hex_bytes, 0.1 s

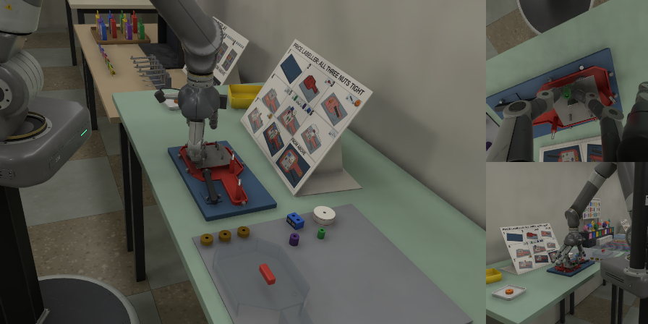R -67 531 937, 0 100 0, 3 0 100, 23, tips 0 -24 176, 30 124 157, 0 22 178, -30 125 156. Base. Camera 1450, 5 51 86, 100 -9 0

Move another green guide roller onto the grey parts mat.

800800800800800800E038008347FE8008008008007D8801800800800800800800
